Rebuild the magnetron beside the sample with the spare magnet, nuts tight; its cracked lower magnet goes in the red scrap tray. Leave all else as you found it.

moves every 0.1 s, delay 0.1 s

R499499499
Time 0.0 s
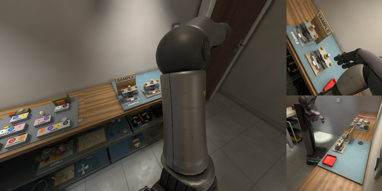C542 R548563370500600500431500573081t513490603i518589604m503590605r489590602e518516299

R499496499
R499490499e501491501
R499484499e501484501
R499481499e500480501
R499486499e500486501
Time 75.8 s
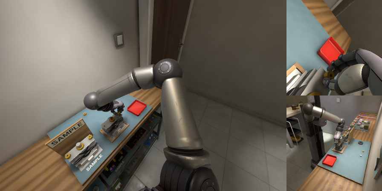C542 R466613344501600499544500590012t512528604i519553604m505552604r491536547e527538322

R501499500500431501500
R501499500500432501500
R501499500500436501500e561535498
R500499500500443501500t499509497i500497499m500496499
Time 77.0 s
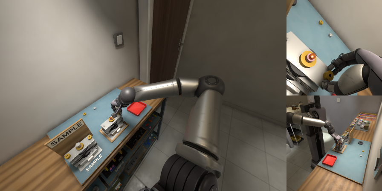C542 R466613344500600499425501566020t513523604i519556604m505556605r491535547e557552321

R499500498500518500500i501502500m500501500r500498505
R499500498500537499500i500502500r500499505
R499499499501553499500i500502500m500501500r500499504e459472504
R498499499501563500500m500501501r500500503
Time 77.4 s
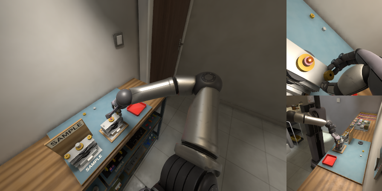C542 R466613344501600499445502583024t513521604i520557605m505557605r491534553e553549321

R498499500502567500500
R499499499501568500500
R499499499501568500500r500500501
R499499499501569500500
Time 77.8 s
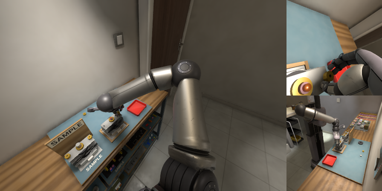C542 R466613344501600499521501598025t513521604i520558605m505558606r491534555e534540322

R499499499501569499500
R499499499501568499500
R499499499501568499500
R499499499501568499500e469513499
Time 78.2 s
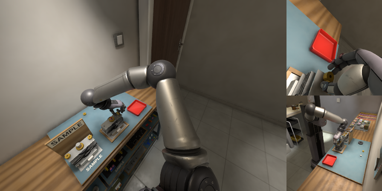C542 R466613345501600499591500542025t513521604i520558605m505558606r491534556e512541321

R499499499501568500500
R499499499501568500500
R500499499500568500500
R501499499500568500500
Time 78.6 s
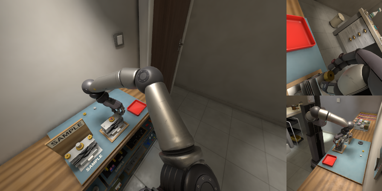C542 R466613345500600500592500461025t513521604i520558605m505558606r491534556e506546322

R501499499500568500500
R501499499500568499500
R501499499500568499500e535508511
R500499499500568499500e550514513
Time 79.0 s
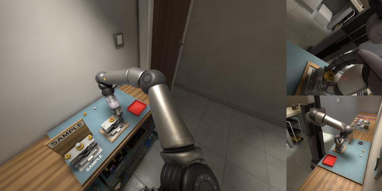C542 R466613345500600500534499406025t513521604i520558605m505558606r491534556e513550326

R500499498501568500500e563518512
R501499499500569500500
R501498498500569500500
R500498498500569500500
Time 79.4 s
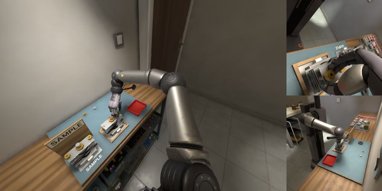C542 R466613345500600500464500407025t513521604i520558605m505558606r491534556e529554328

R500498497500568500500
R500499497500568500500t500503500i500497500m500495499
R499499498500564500500t500504500i500496500e540492483
R498499498500557501500i500496500m500495500
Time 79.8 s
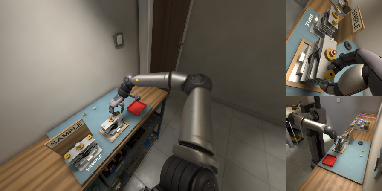C542 R466613345502600500407502463022t513522604i520557605m505556605r491534556e549552324

R498498498500540502500t500504500i500496500m500501500
Ri500496500m500501500
R499499499499493500500t500501500i500499500m500499500
R499500500499468499500t501506498i500498499m500495499r500500498
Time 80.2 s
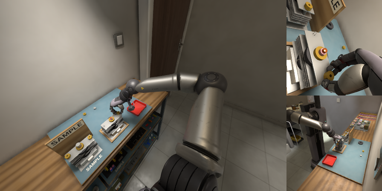C542 R466613344500600500400500506016t513525604i520553605m505555605r491534556e556548320

R499500501499448499500
R500499501500437501500t500504499m500497499r500500497
R499499499499432501500t499504499i499497499m500497499
R499499498499431502500t499504499i499495499r500500498
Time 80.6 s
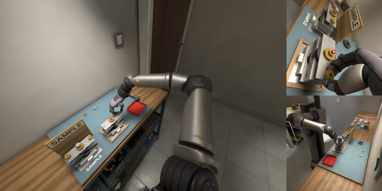C542 R466613345502600500420501440014t514528604i520554605m505553605r491534553e546554326

R499499498499431501500t499506498i499494498m500496498r500500498
R499499499499431501500t499508498m500495498r500500498
R499499499500431501500t500509497i499494498r500500498
R499499499500431500500r500500498
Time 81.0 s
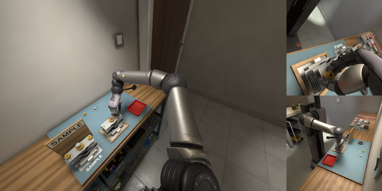C542 R466613345501600500480500402013t513528604i520553605m505552605r491534551e530555329

R500499498500431500500t500510497i499493498m500494498r500501498
R500499498500432500500r500501498
R499499498499432500500e472490490
R499499498500432500500e475476485
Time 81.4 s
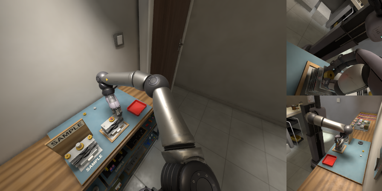C542 R466613345500600500559500419012t513528604i520552605m505552605r491535549e514556328

R499499499500431500500r500501499e480465481
R500499499500432500500e489460479
R501499499500432500500
R501499499499432500500
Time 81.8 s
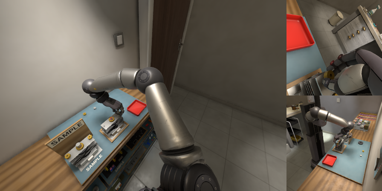C542 R466613345500600500599500488012t513528604i520552605m505552605r491535548e507546323

R501499499499431500500
R500499499500431500500
R500499499500432500500
R500499499500432500500
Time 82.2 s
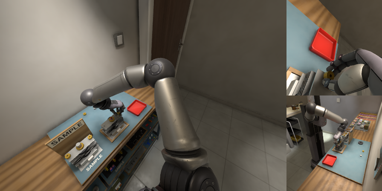C542 R466613344500600500569500573012t513527604i520552605m505551605r491536547e517536320

R500499499500432500500
R500500499500432500500
R500500499500432500500e567520504
R500500499500432500500
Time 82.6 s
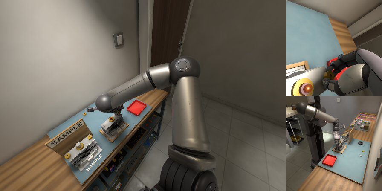C542 R466613344501600499504501600012t513527604i520552605m505551605r491536547e531536320

R500499499500436501500
R500499499500443501500t500509497i499496499m500496498
R499499499500459501500t500503499i500499499m500499499
R499499499501476500500t500499500i500501500m500501500
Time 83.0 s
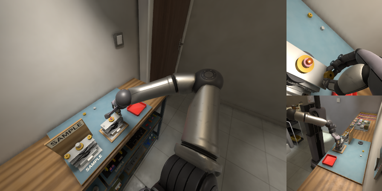C542 R466613344500600499436501576012t513527604i520552605m506552605r491536547e552546320

R499499499501489500500t500497500i500502500m500502500
Rt500496500i500503500m500503500
Ri500503500m500503500
Ri500501500
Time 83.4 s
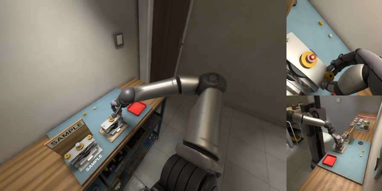C542 R466613344500600500425500566019t513523604i520555605m506555605r491536547e556549320

Rt500498500i500501500m500503500r500499502
R500500500500503500500i500501500r500499504
R500500499500519499500i500502500r500498505e489493502
R499500499500537499500t500499501i500502501r500499505
R498499499500553499500t500499501r500500504
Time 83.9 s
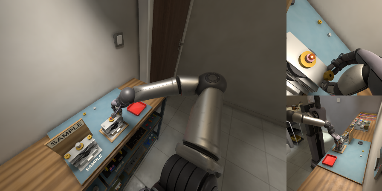C542 R466613344501600499433501574023t513522604i520557605m506558605r491534552e552547320

R498499499501562500500r500500503
R498499499501567500500
R499499499501569500500
R499499499501569500500
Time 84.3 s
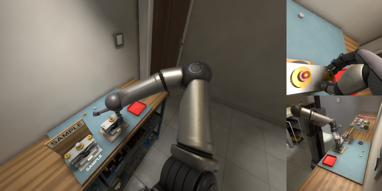C542 R466613344501600499490501599025t513521605i520558606m506558605r491534555e538539321

R499499499501569499500
R499499499501568499500
R498499499501568499500
R498499499501568500500
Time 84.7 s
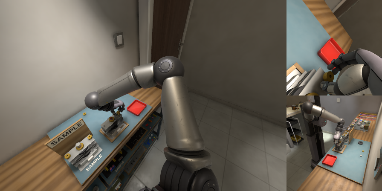C542 R466613345501600499574500567025t513521605i520558606m506558605r491534555e514537320

R499499499501568500500
R500499499501568500500
R500499499500568499500
R500499499500568499500
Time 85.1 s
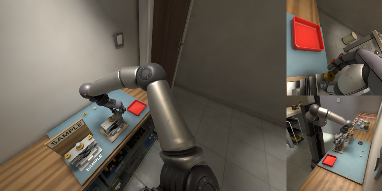C542 R466613345500600500600500491025t513521605i520558606m506558605r491534555e506544321

R500499499500568500500
R500499499501568500500
R501499499501568500500
R501499499500568499500e538510513
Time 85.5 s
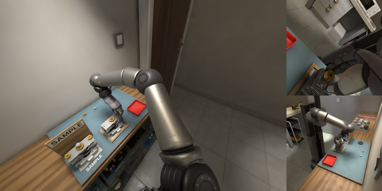C542 R466613345500600500561500421025t513521605i520558606m506558605r491534555e509548324

R501499499500568499500e553516515
R501499498500568500500e564521514
R501499499500569500500
R501498498500569500500
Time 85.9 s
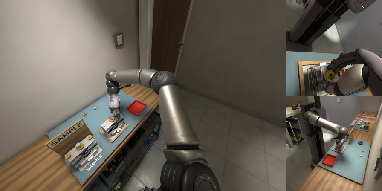C542 R466614345501600500494500400025t513521605i520558606m506558605r491534555e523553328

R500498498500569500500
R500498497500568500500
R499499498500568500500t500505500i500495500m500497501e553498483
R499499498500564501500t500506500i500494500m500496501
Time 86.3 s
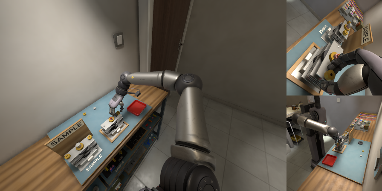C542 R466613345502600500416502445025t513521605i520558606m506558605r491534555e549553325

R498499498500557501500t500506500i500494500m500495501
R498498498500540501500t500502499i500498499m500499499
Rt500505498i499497498m500498498r500500499
R499499499499493500500t500502499i500498499m500497499r500500501
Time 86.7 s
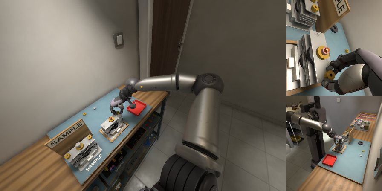C542 R466613345501600500400501500016t513526605i520553606m506554606r491534555e555549321

R500499500499468500500t500505499i500497500r501500500
R500499501499448500500t501510498i499495499m499495499r500500498
R499499500499437501500t501515495i499492498m499493497
R499499499499432501500t501513496
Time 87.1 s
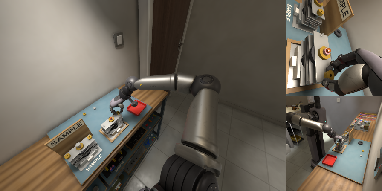C542 R466613345502600500403501476013t513528604i520553606m505553605r492534555e553553323

R498499499499431501500i498490497m500493497r500500498
R498499499499431501500r500500498
R499499498500431501500i498491497r500500498
R499499498500431501500t500512496r500500498
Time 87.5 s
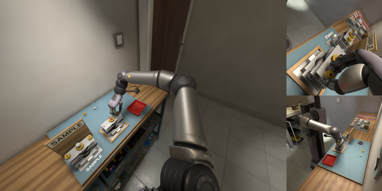C542 R466613345501600500451500413012t513529604i520553605m505552605r492534552e535555328

R499499498500431501500t499510497i499492498m500495498r500500498
R499499498499431500500t499507498i499494499m500496499r500500498
R500499498499432500500t499509497i499493498r500501498
R499499498500432500500r500501498e469486489
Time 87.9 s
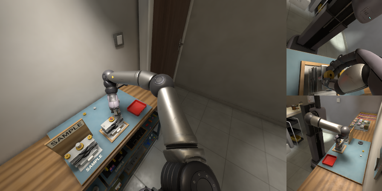C542 R466613345500600500541500409012t513528604i520552606m505552605r492534549e514556328

R499499498500432500500i499494498m500496498e474473484
R499498499500431500500t499508497i499495498r500501499e480462479
R500499499500431500500t499507498m500497498r500501499e490463481
R501499499500431500500i499494498m500496498
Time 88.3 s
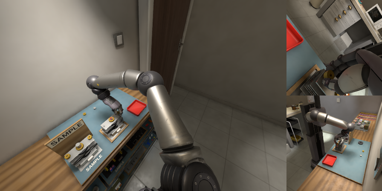C542 R465613344500600499595500468012t513528604i520553606m505552605r491535548e506545322

R501499499500431500500t500511497i499492498m500494498
R501499499500432500500t501512496m500493497r500501500
R501499499500432500500t501513496
R501499499500432500500m500494498
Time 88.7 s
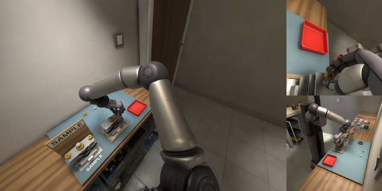C542 R466613345501600500588500548012t512527604i520551605m505552605r491536547e513538320

R500499499499431500500t501512496i499494498m500495498
R500499499499432501500t501511496i499495498m500496498
R500499499499432501500t501510497m500496498
R500499499500432501500t501509498i499496499m500497499
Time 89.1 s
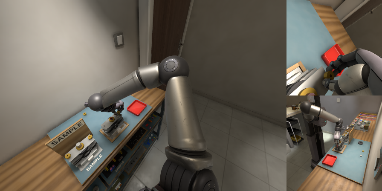C542 R466613344501600499534501594012t512527604i520551605m505551605r491536547e526536321

R500499499500432500500t501512497i499495499m500496499e568530502
R500499499500436500500t502514496i499494498m500495498
R500499499501442501500t501512496
R499498499501456501500t501509497i499495498m500495498
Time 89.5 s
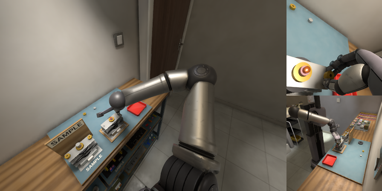C542 R466613344501600499448502585012t512528604i520551605m505552605r491536547e552546321

R499498499501470501500t501506498i499496499m500497499
R499497499500483500500
R500497500500491500500t501505499i499497499m500498499r500499501
Rt501506499m500497499
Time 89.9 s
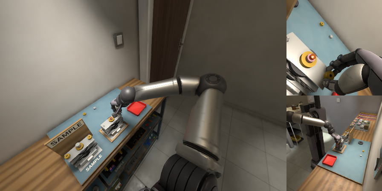C542 R466612344500600500421500562013t512527604i520551605m505552605r491536547e557550320

hold
R499499499t501507498
hold
Rt501506498
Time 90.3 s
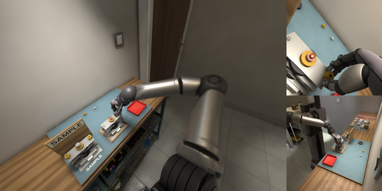C542 R466612344500600500420500560013t512527605i520552605m505552605r491536548e557551320

R500498499
R500492500t501507498i499496499
R500485503t501509498i499495499m500496498
R502483514500504499500r500500499
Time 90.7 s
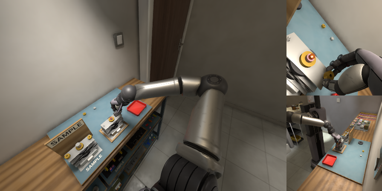C542 R466611344500600500420500560013t512527604i520552605m505552605r491536548e558550320

R504486527501508499500t501510497
R506497538501512500500t501509497r500501499
R507508544500514500500t501507498m500497499
R508516545500514500500t501506499i499496499
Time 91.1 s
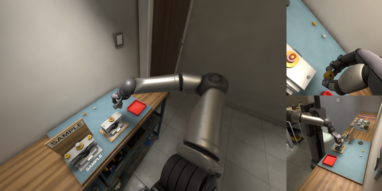C542 R468607354500600500426500568012t512527604i520552606m505552605r491536547e556549320

R508520545500514500500r500500501
R508522544501514500500
R508523544501514500500r500499501
R508525544501514500500t501505498m500498499r500499501
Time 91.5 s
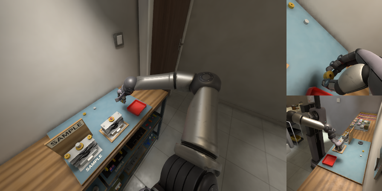C542 R470613368500600499437501578013t512527605i520552606m506552605r491536548e552549322

R507526543501514500500t501504499i499497499r500499501
R507527543501514500500t501503499m500499500r500499502
R507528541501513500500t501505499
R507528538501512500500t501507498m500498499
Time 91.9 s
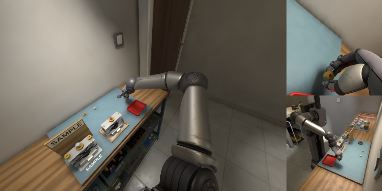C542 R473622384500600500451501587014t513526605i520552606m506552605r492535549e544551325

R506528533501510500500t501508498i500496499
R504522523501507500500t500507498r500501499
R502516513500505500500t500505499i500497499
R501509505t500502500i499499500m500499500r500500499
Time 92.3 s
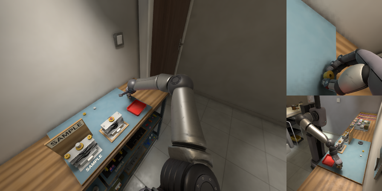C542 R475632396501600500463500593013t513527605i520552606m506552605r491535550e535556329

Rt500499500i499501500m500501500r500499501
R500501500t500498500i499503500m500502500
Rt501497500i500504500m500504500
Rt501495500i500505500m500505500
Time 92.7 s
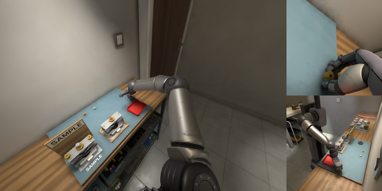C542 R475635398500600500465501594016t512525605i519553606m506553605r492535550e533558329

Rt500494500i500507500r500500502
Rt500494500r500499504
Rt500497500i501504500m500500501
R500494499t500490499i501511499m500507500r500500503
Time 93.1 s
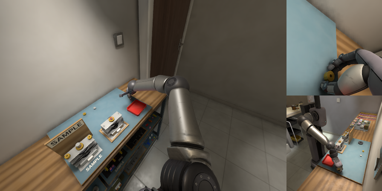C542 R475635398500600500465501594026t513520605i519558605m506558605r492534552e533558329

R500486499t500489499i501512499m500508500r500500502
R498475491501501500500t500493500i500507500
R494466479501503500500t500499500i500500501
R491463466500506500500
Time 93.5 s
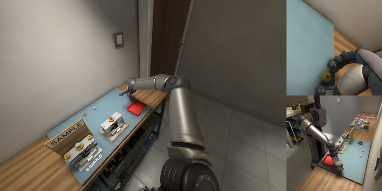C542 R475631397500600500465500594044t513511604i520569605m506565605r492534555e534556329

R488463457500508500500t500502500i500497500
R487466452500509500500
R487468450500510500500e508478489
R487469449500510500500e504479490
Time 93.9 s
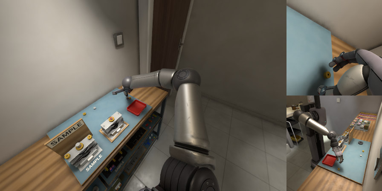C542 R472619384500600500473500596041t513512604i520566605m506566605r492534555e539547325

R486470448500510500500e500479490
R486472448500510499500
R486473447499510499500
R486477447499510499500
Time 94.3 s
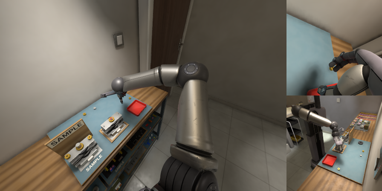C542 R467608365500600501487499599041t513513604i520565605m506566605r492534555e538538320

R485481446499510500500
R485489445500511500500
R485498444500511500500
R487508452500509500500
